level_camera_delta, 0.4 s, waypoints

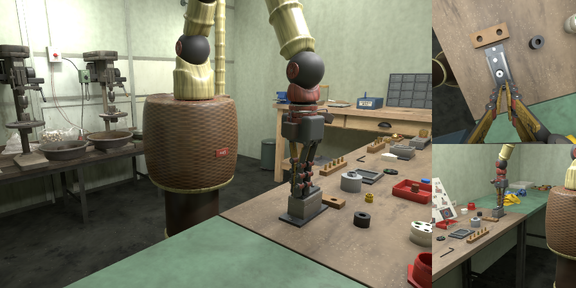R 201 269 660, 0 100 -1, 49 -1 -87, 9. Base. Camera 1174, 0 23 97, 100 1 0

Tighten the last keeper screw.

R499500506501604499498 B501500500
